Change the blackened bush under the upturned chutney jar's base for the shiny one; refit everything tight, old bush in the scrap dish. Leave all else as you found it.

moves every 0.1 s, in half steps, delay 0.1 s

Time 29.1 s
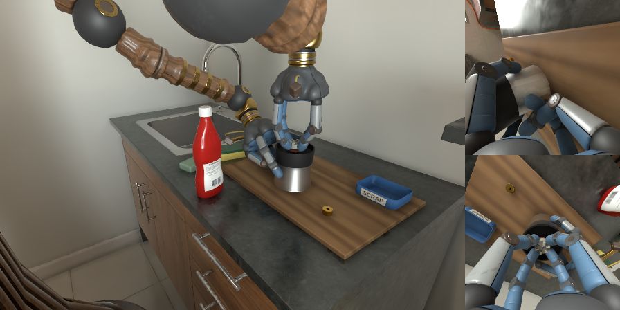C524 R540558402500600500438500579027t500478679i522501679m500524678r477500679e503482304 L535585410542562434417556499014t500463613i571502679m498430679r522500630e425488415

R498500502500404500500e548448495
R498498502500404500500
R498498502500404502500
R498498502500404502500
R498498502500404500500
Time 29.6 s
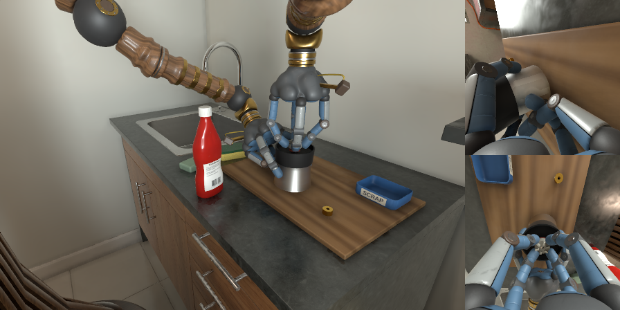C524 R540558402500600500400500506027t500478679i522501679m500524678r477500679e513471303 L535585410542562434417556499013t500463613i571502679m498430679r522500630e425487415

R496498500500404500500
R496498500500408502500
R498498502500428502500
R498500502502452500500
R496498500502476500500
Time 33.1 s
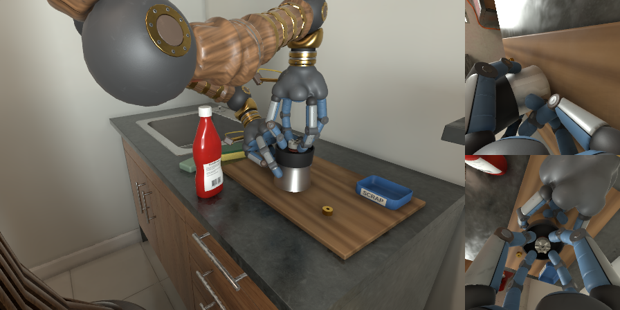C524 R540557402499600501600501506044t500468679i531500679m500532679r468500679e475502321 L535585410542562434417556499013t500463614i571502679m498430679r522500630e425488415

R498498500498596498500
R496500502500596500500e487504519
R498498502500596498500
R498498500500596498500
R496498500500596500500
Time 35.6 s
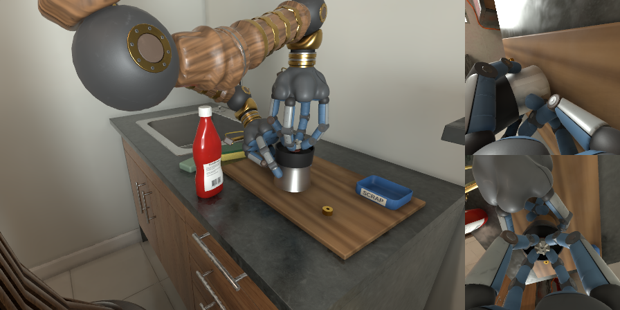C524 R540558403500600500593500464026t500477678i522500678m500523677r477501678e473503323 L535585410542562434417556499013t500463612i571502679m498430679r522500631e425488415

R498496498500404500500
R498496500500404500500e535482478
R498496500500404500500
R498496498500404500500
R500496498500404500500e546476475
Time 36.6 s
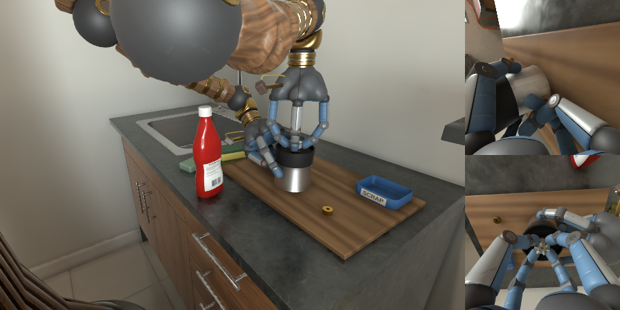C524 R539558402500600500507500600026t500477678i522500677m500523677r477501678e493491309 L535585410542562434417556499013t500463614i571502679m498430679r522500630e425487415

R500494500500404502500
R498496500500404502500e553454483
R498496500502404500500
R498494500502404500500
R498494502500404500500
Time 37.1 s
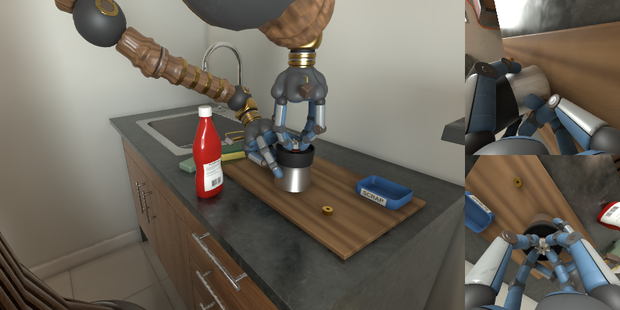C524 R540558402500600500431500572026t500477678i522500677m500523677r477501678e503482304 L535585410542562434417556499013t500463612i571502679m498430679r522500631e425488415

R500496502500404500500
R498496502500404500500
R498494502500404500500
R498494502500402502500
R498496502500404502500
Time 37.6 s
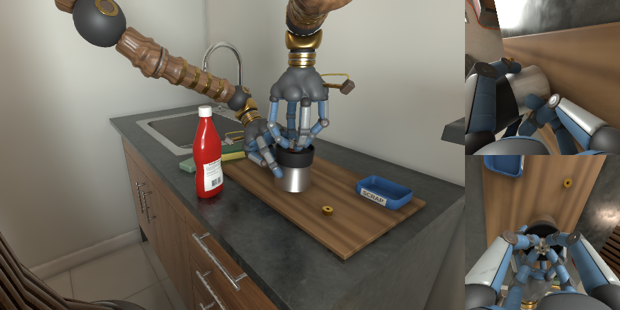C524 R540558402500600500401500488026t500477678i522500677m500523677r476501678e514470303 L535585410542562434417556499013t500463612i571502679m498430679r522500631e425488415

R498496502502408500500e536450508
R498496502502428500500
R498496502500454500500m500481490r520498488
R498494500500478500500
hold
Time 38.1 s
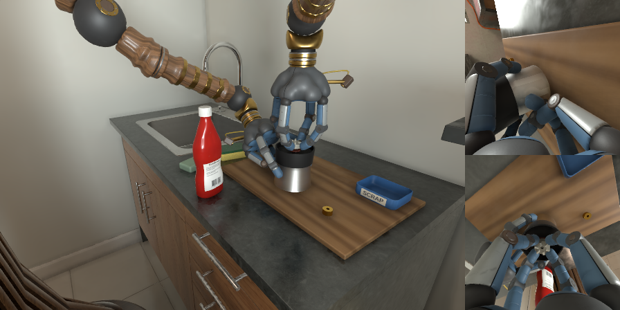C524 R540558402500600500436500423027t500477678i522500677m500523677r476500678e522458303 L535585410542562434417556499014t500463614i571502679m498430679r522500630e425487415

R498496502500500500500
R498496502500500500500
hold
Rt500511495i486500493m501486493r516499492
R498494500500502500500t500504499i495500498m500495498r506500498
R496492500t500499500i501500500m500501500r499500500
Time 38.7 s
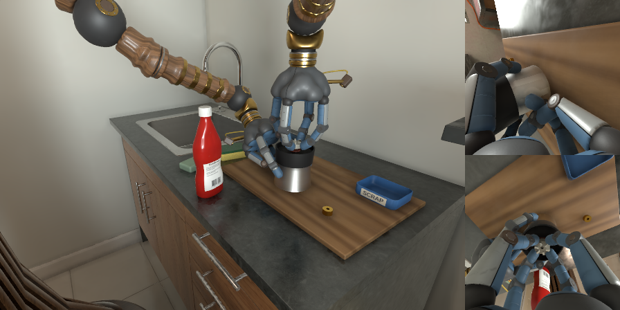C524 R540558402500600500437500422027t500477678i522500677m500523677r476500678e522458303 L535585410542562434417556499013t500463614i571502679m498430679r522500630e425487415

R496494500500502500500i501500500
R498496502500510500500t500498499i501500499m500502499r499500499
R498496502500544500500t500498499i502500499m500502499r498500499
R496496500500578500500t500495500i506500500m500505500r496500500
R496498500500594500500t500495501i507500501m500506501r494499500
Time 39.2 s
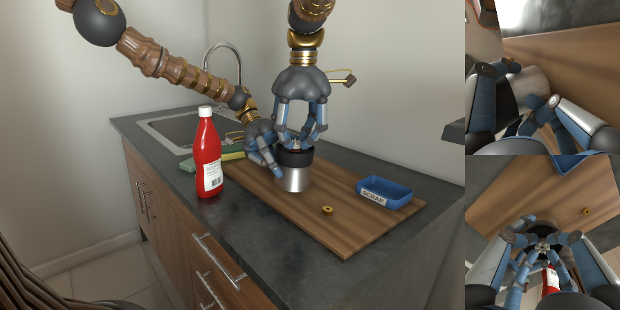C524 R540557402499600500420500440033t500474678i525500677m500526677r473500678e521460303 L535585410542562434417556499013t500463613i571502679m498430679r522500631e425487415

R496500502498596498500t500496501m500504502r496500501
R496500502498596498500
R496500502500596500500m500501501
R496498500500596500500t500499500i501500500
R496498500498594498500
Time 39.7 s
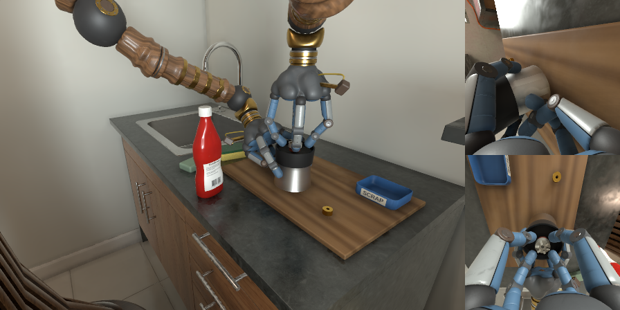C524 R540557402499600501404499528043t500469679i531500678m500531679r468500679e511474303 L535585410542562434417556499013t500463612i571502679m498430679r522500631e425487415

R496500502498594498500e465540516
R498500502500596500500
R498498500500596500500
R496498500498596500500
R496498502498594498500
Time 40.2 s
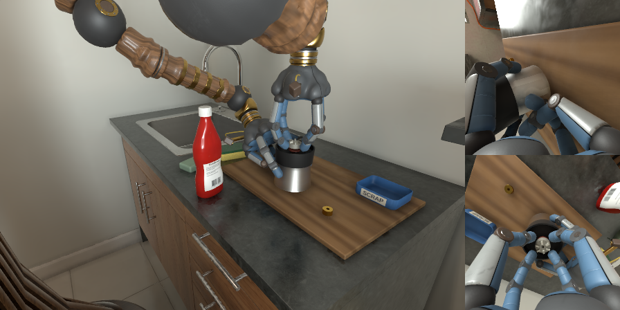C524 R540557402499600501465499594044t500468679i531500678m500532679r468500679e499486306 L535585410542562434417556499014t500463614i571502679m498430679r522500630e425488415

R498500502498594498500e462530526
R496500502500596498500
R496498500500596500500
R496498500498596500500e468522528
R498498502498594498500
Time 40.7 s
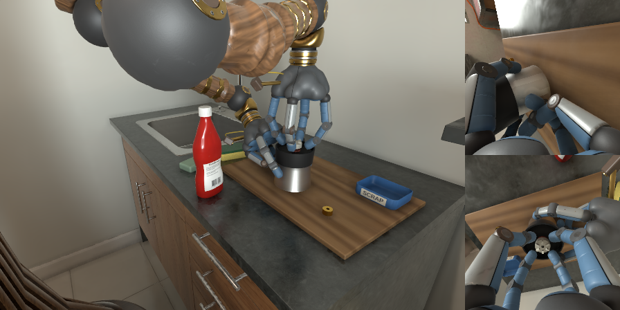C524 R540557402499600500562500578044t500468679i531500678m500532679r468500679e484497314 L535585410542562434417556499013t500463613i571502679m498430679r522500630e425488415

R498498502500594498500
R496500500500596500500e472516526
R496500500498596498500
R498498500498594498500
R496498502500594500500e482508523
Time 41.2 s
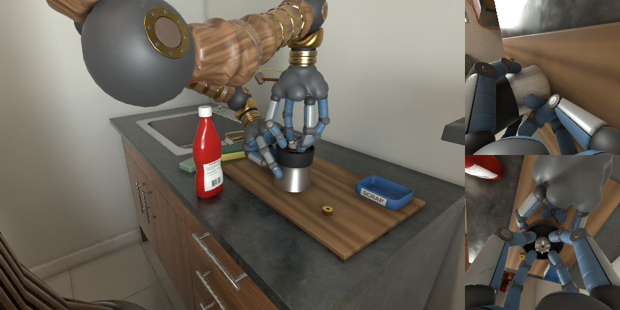C524 R540557402500600500600500507044t500468679i531500678m500532679r468500679e477501320 L535585410542562434417556499013t500463612i571502679m498430679r522500631e425488415

R498498502500596498500
R498498502498596498500
R496498500500596500500e489504517
R496498500500596500500
R498498500498594498500
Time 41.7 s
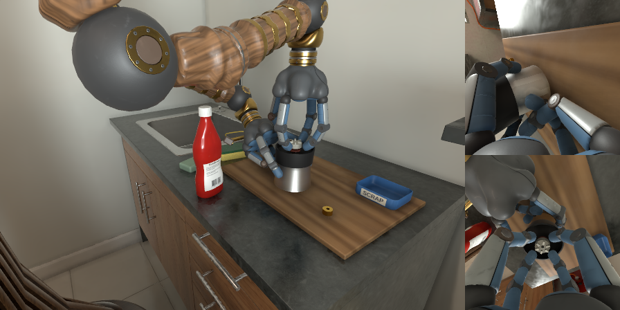C524 R540557402499600500557501418044t500468679i531500678m500532679r468500679e470504326 L535585410542562434417556499013t500463612i571502679m498430679r522500631e425488415

R496498502498594498500
R496498502500592498500e493502512
R496498500500572498500
R498498500500546500500
R498498502500522500500
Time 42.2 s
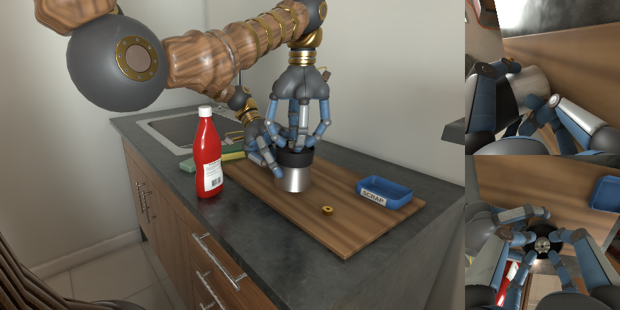C524 R539557402499600500488500401044t500468679i531500678m500532679r468500679e467505329 L535585410542562434417556499014t500463614i571502679m498430679r522500630e425488415

hold
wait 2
Rt500503500i498500500m500497500r502500500
R498498500500498500500t500508500i493500500m500492500r508500500
R498500500500496500500t500512500i489500500m500488500r512500500
R498500500500490500500t500512500i489500500m500487500r512500500
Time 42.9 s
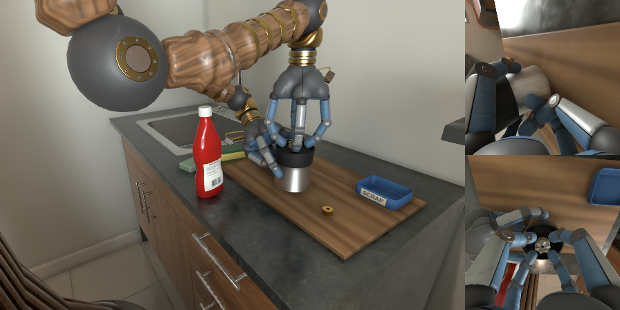C524 R540557402500600500486500401035t500473679i528500679m500528679r472500679e467505330 L535585410542562434417556499013t500463614i571502679m498430679r522500630e425488415

R496500500500456500500t500501499i498500499m500497498r502500499
R496500500500420500500t500506495i492500495m500489493r509500494
R498502500500406500500t500512491i484500489m500481487r518500488e519494485
R498500500500404500500t500515491i480500488m500478487r521500487
R498496498500404500500
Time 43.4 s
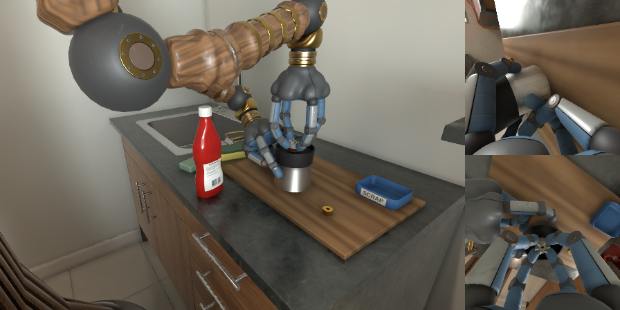C524 R540558402500600500537500407027t500477678i523500678m499523678r477500678e469505328 L535585410542562434417556499013t500463612i571502679m498430679r522500631e425488415

R498496500500404500500i482500490m501479488e523490483
R498496500500404500500
R498496498500404500500
R498496500502404500500e529488480
R498496500500404500500
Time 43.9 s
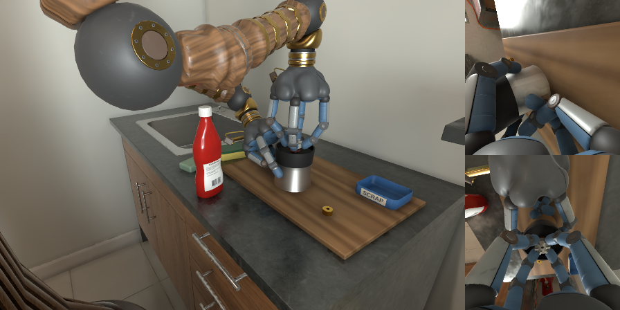C524 R540558402500600500597500474026t500477678i523499677m500523678r477500678e473503323 L535585410542562434417556499013t500463612i571502679m498430679r522500631e425488415

R498496498500404500500
R498496500500406502500e540480476
R498496500500406502500
R498496500500404500500
R498496500500404500500e546472475
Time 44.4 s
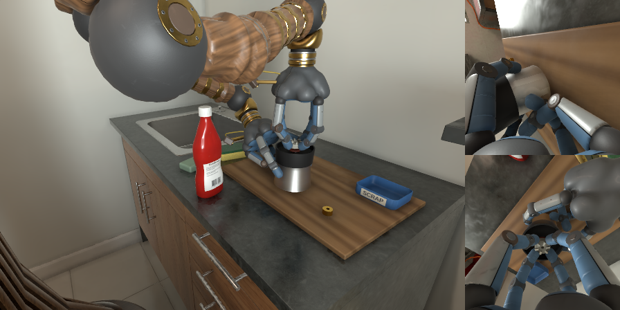C524 R540558402500600500579500561026t500477678i523499677m500523678r477500677e481499316 L535585410542562434417556499013t500463614i571502679m498430679r522500630e425488415

R498496500500404500500i482501490r519499489
R498496500500404500500
R498496500500404502500e549462479
R498496500500404502500
R498496500500404500500
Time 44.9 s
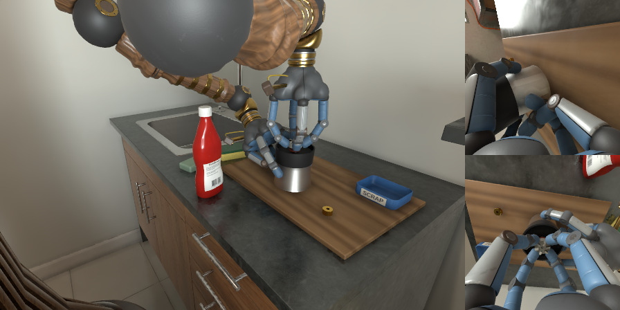C524 R540558402500600500488500599026t500477678i523500677m499523678r477500677e495489308 L535585410542562434417556499013t500463613i571502679m498430679r522500630e425487415

R498496500500404500500e551456483
R498496500500404500500
R498496500500404502500
R500496500500404502500
R500496502502404500500
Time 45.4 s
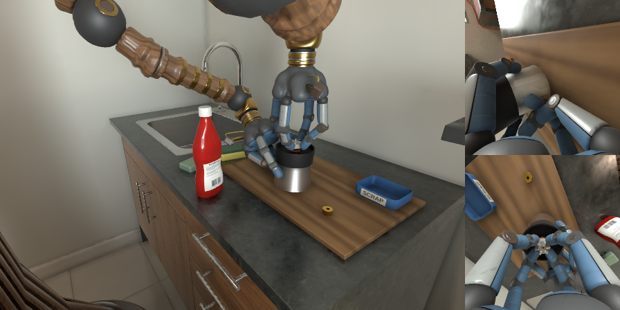C524 R540558402500600500413500550026t500477678i522500677m499523678r477500678e508477304 L535585410542562434417556499013t500463612i571502679m498430679r522500631e425488415

R498496502502406500500
R498496500500406500500
R498496502500404500500e544446507
R498496502500404500500
R498496502500408500500
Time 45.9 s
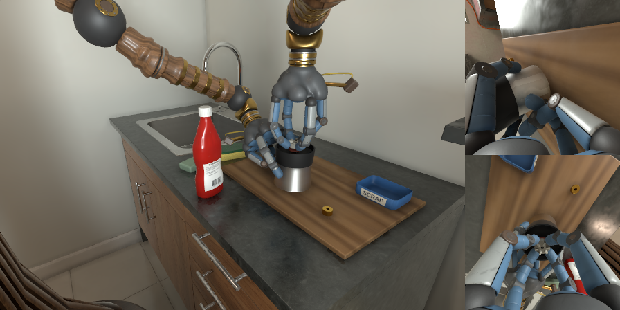C524 R540558402500600500408500461026t500477678i522500677m499523678r477500678e519464303 L535585409542562434417556499014t500463613i571502679m498430679r522500630e425488415

R498496502500428500500
R498496502500452500500
R498496502500476500500m503479487r520499489
hold
hold
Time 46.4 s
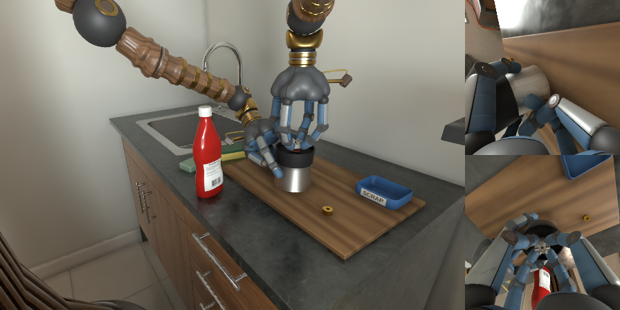C524 R540558402500600500437500422026t500477678i522500677m499523678r477500678e522458304 L535585409542562434417556499013t500463613i571502679m498430679r522500630e425488415

hold
R498494502500502500500t500511494i487500493m502484491r515499492
R498492502500504500500t500504498i495500498m501495498r505500498
Rt500499500i501500500m500501500r499500500
R498494502500512500500t500499500m500501500r499500500
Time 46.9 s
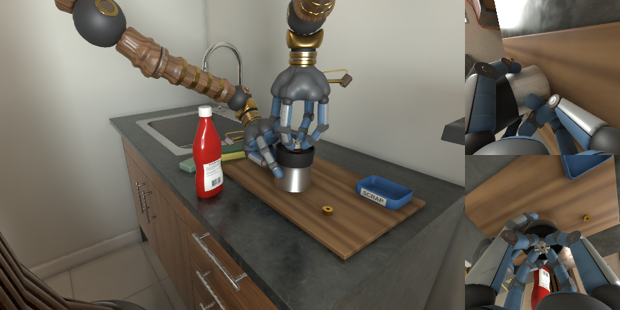C524 R540558402500600500437500423027t500477678i523499677m499523678r476500678e522459303 L535585409542562434417556499013t500463612i571502679m498430679r522500631e425488415

R498494502500544498500t500499500i502500500m500502500r499500500
R498496502500578498500t500498499i502500499m500502499r499500499
R496496502500592500500t500495500i505501500m500505500r496499499
R496498502500594500500t500495500i506501501m500506500r495499499
R498500502500594498500t500496501r495499501
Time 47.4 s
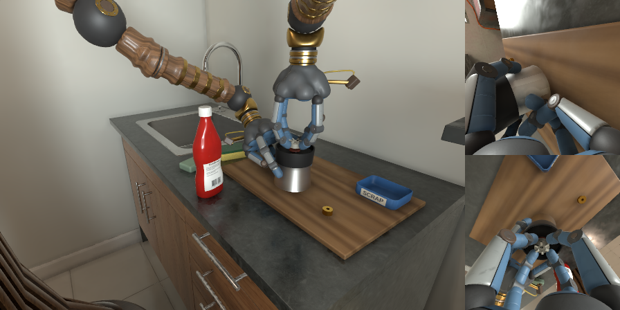C524 R540557402499600500404500472036t500472678i527499677m499527678r472500678e515468302 L535585410542562434417556499013t500463612i571502679m498430679r522500631e425488415

R498500502500594498500i504500501r497500501
R496498502500592500500i502500501r499500501
R496498502498592500500t500499500e467538514
R496500500498594500500
R496500500498594500500m501500501
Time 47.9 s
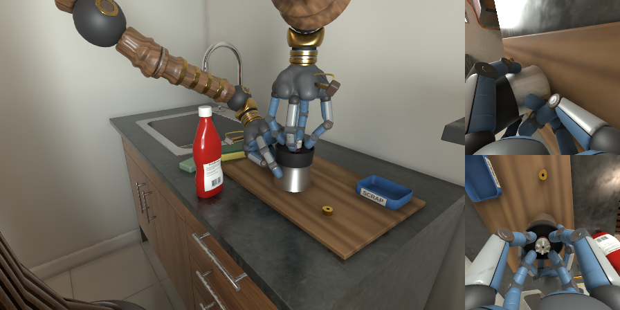C524 R540557402500600500414499551043t500469679i531500679m499531678r468500679e507478303 L535585410542562434417556499013t500463614i571502679m498430679r522500630e425488415

R496498502498592498500
R496498502500592498500
R496500502500594498500e463534522
R498500500498594500500
R498498500498592500500
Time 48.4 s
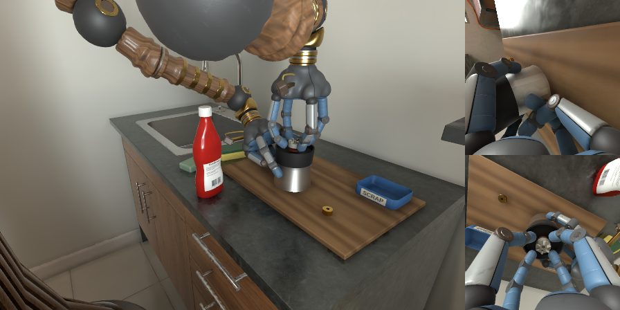C524 R540557402500600501487499599043t500468679i532500679m500531679r468500679e494490308 L535585410542562434417556499013t500463613i571502679m498430679r522500631e425488415

R496498502500588498500
R496498500500570498500
R496498500498546498500
R498498500498522498500
hold
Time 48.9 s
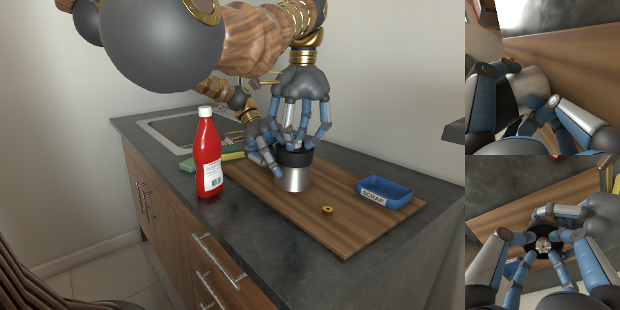C524 R540557402500600500556500583043t500468679i532500679m500531679r468500679e485497314 L535585410542562434417556499013t500463612i571502679m498430679r522500631e425488415

hold
hold
R498498502500498500500t500502500i497500500m500496500r503500500
R498498502500496500500t500508500i492500500m500491500r508500500
R496500502t500511500i488500500m500487500r512500500
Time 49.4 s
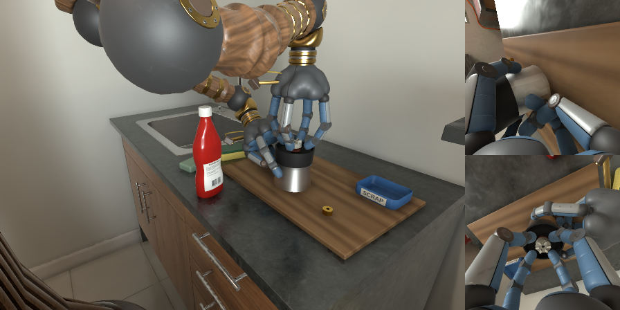C524 R540557402500600500557500582038t500471679i529500679m500529679r470500679e485497314 L535585410542562434417556499013t500463612i571502679m498430679r522500631e425488415

R496502500500490500500t500511500i488500500m500488499r512500500e512492497
R498500500500456500500t500499500i497500500m500499499r506500500e527482486
R498500500500420500500t500504498i494500497m500492496r505500497
R498502500500404500500t500510494i485500491m501483491r514501492
R498500500500402500500t500517491i477499486m501475486r521501487e552462477
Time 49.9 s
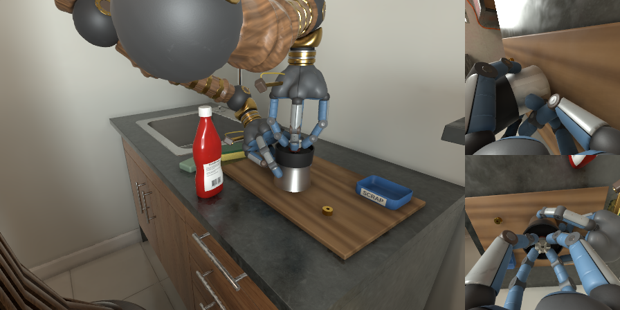C524 R540557403500600500518500598029t500476679i524500680m499524680r477499680e489494311 L535585410542562434417556499013t500463614i571502679m498430679r522500630e425488415

R498498498500404502500t500517490i475499485m501474485r523501486
R498498498500404502500t500517491i476499486m502474485
R498498500500402500500
R498498500500402500500r522502487e549452487
R498498500500404502500i476498486
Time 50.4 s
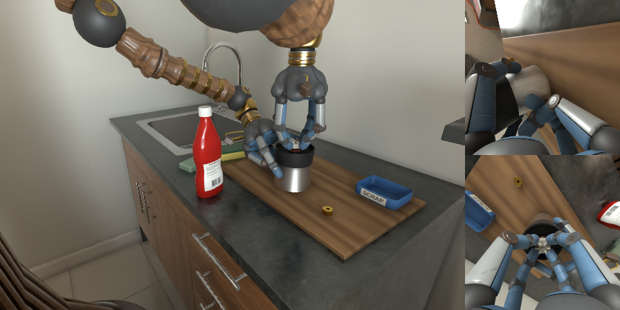C524 R540557403500600500424500566027t500477678i523501679m499523679r478499679e505481304 L535585410542562434417556499013t500463613i571502679m498430679r522500631e425488415

R498498500500404502500
R498498500502402500500
R498498500502402500500
R498498498500404500500
R498498500500404500500m503474485
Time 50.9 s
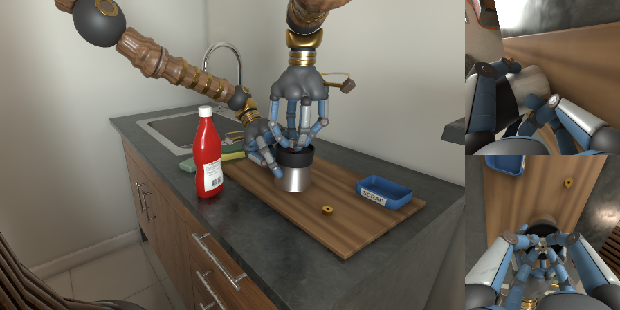C524 R540557403500600500402500478027t500477678i523500679m499523679r478500679e516468303 L535585410542562434417556499013t500463612i571502679m498430679r522500631e425488415

R498498500500402500500e540446509
R498496500500406500500
R498496500500428500500
R500496500500454500500
R500494500500478500500
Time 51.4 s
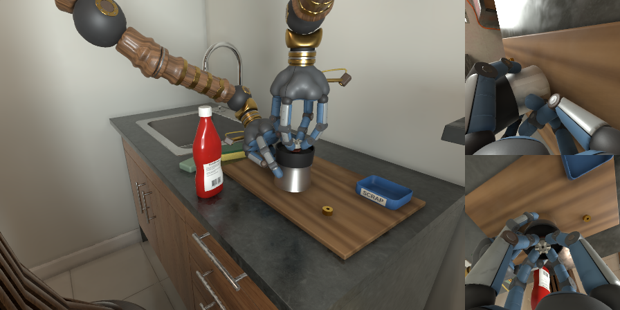C524 R539557402500600500441500419026t500477678i523499679m501523679r478501678e523458304 L535585410542562434417556499014t500463614i571502679m498430679r522500630e425488415

R498492500
R498492500i476501486r522498488
R498492500
hold
R498496502500500500500
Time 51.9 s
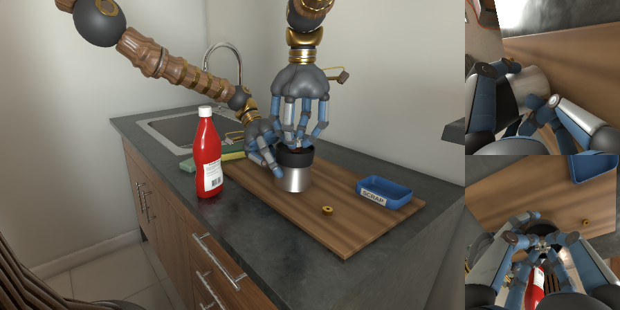C524 R540556402500600500446500416026t500477679i523499679m501523679r478501678e524456304 L535585410542562434417555499013t500463613i571502679m498430679r522500630e425488415

Ri475502486
hold
hold
hold
R498502500t500512494i481501490m501480490r516498491
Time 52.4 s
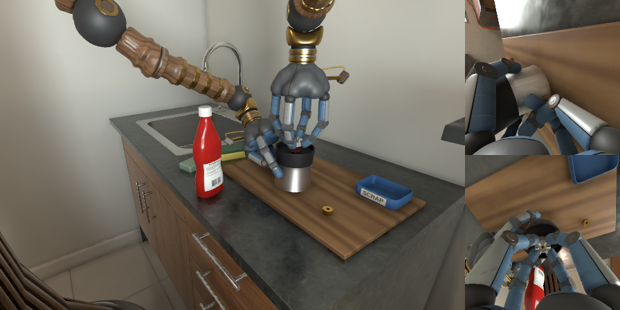C524 R540556403500600500446500416026t500477679i523499679m501523679r478501678e524456304 L535585410542562434417555499013t500463612i571502679m498430679r522500631e425488415

R498504500500498500500t500504498i493501497m500493497r506499497
Rt500499500i501500500m500501500r499500500
Rt500499500i501500500
R498494500500504500500t500498500i502500500m501502500r499501500
R498490500500512500500t500498499i502500499m501502499r498500499
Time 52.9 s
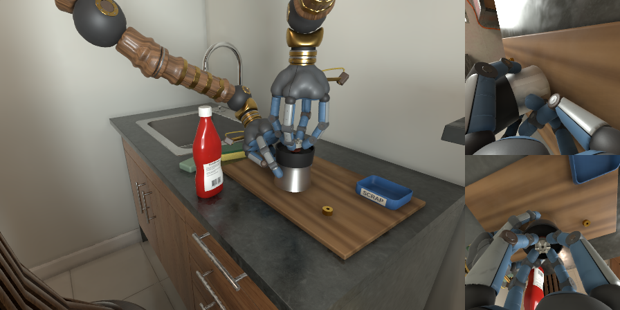C524 R540557403500600500446500416031t500475679i525500680m500525680r476500679e524456304 L535585410542562434417555499014t500463613i571502679m498430679r522500630e425488415

R498488500500520498500t500495499i506500499m501507499r494500499
R496488500500526498500t500490500i511500499m500511499r488500499
R496492500500528500500t500485500i515500500m499515499r484500500
R496498500500528500500t500482501i517500501m499517500r482500501
R498498500500530500500t500482500i518500500m500518500r481500501
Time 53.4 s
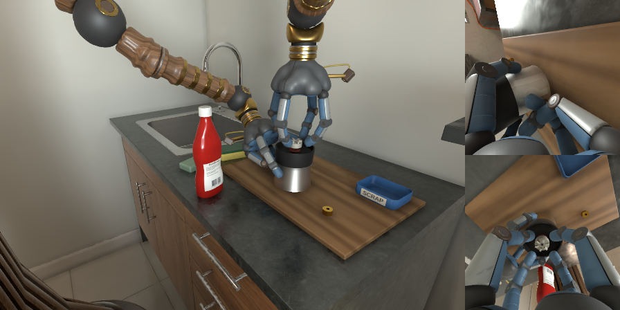C524 R540555402500600500429500429056t500462679i537500679m500537678r463500678e522458303 L535585410542562434417556499013t500463614i571502679m498430679r522500630e425488415

R498498502500528500500t500482500i519500500m500519500r481500500
R496500502500522500500t500482500i519500500m500519500r481500500
R496500500500516500500t500487500i516500500m500515500r485500500
R498508500
R498520500t500497500
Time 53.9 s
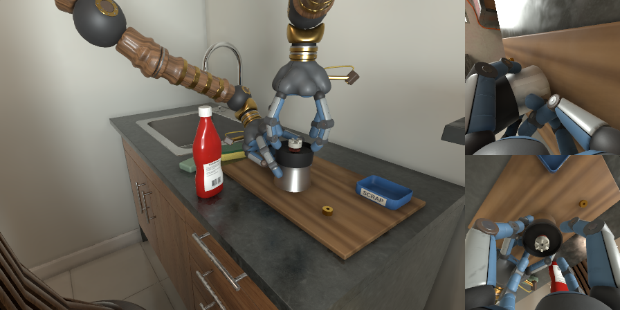C524 R540556402499600500416500446109t500435679i564500679m500564679r436500679e520462302 L535585410542562434417556499013t500463613i571502679m498430679r522500631e425488415

R496530500
R496534502
R496528502
R496516500r498500500
R496508500498500498500
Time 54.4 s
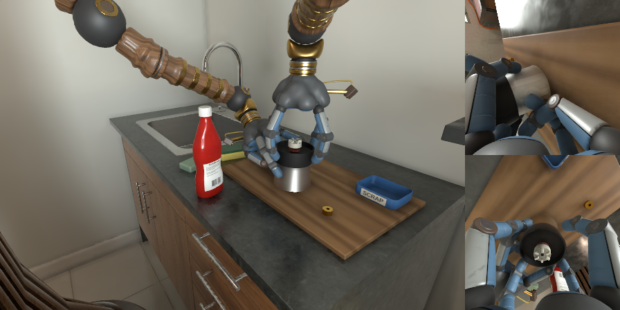C524 R540563402499600501416500446111t500434679i566500679m500565679r436499679e518465304 L535585410543561434417556499013t500463612i571502679m498430679r522500631e425488415

Rr498501500
Rr498501500
hold
Rt500503500i497500500m500497500r502501500
R494498502t500509500i492500500m500492500r508501500
R494498502500498498500t500512500i488500500m500488500r512501500
R494500502500496498500t500512500i488500500m500488500r512501500
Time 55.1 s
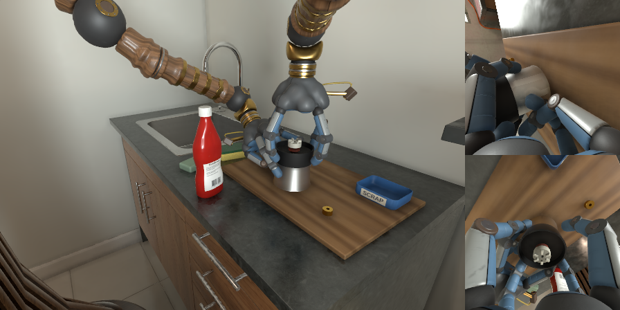C524 R540563403499600500416500446106t500437679i563500679m500563679r437499679e518465304 L535585410543561434417556498013t500463612i571502679m498430679r522500631e425488415

R496500500498496500500t500501500i498500500m500498500r502501500
R496500500498496500500t500505498i494500498m500493498r507501498
Rt500510497i486500496m499485496r515501496
R496500500500496500500t500515496i480500494m499479494r521501494
R496498500
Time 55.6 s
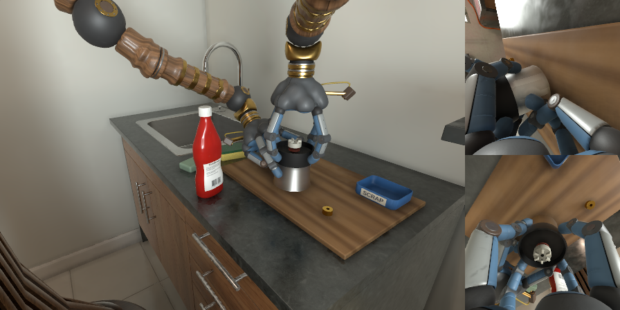C524 R539564403499600500417500444093t500444679i556499679m500557679r444499679e518465304 L535585410543562434417556499013t500463614i571502679m498430679r522500630e425488415

R498496500
R496492500500498498500r519502495
R496490500t500514496
R498488500
R498484500
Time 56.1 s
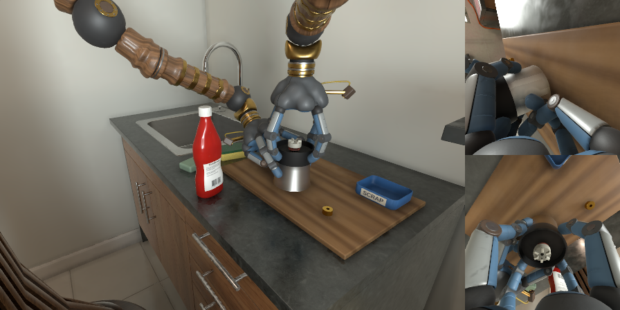C524 R539563403500600500418500443092t500444679i556499678m500556678r444499679e518464304 L535585410543562434417556499013t500463613i571502679m498430679r522500630e425488415

R498478500
R498472500
R498466502
R498462502
R502462502500502500500
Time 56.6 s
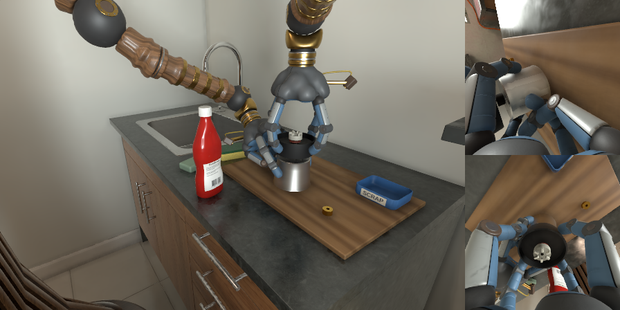C524 R539556403500600500418500443092t500445678i556499678m500556678r444499679e520462302 L535585410542562434417556499013t500463612i571502679m498430679r522500631e425488415

R517464509498508500500
R533470518498512500500
R543480523500520500500
R549488523500528500500e510492537
R551494523500534500500e509494541
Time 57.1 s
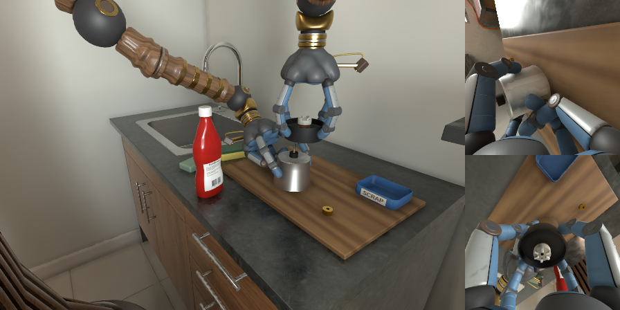C524 R546549406500600500413500451092t500445678i556499678m500556678r444499679e522459306 L535585410542562434417556499013t500463614i571502679m498430679r522500630e425488415

R550496525500534498500e505498542
R548498525500534498500r519500495e503498544
R548500525500536498500e503496546
R549510523500536498500
R545520521500534498500
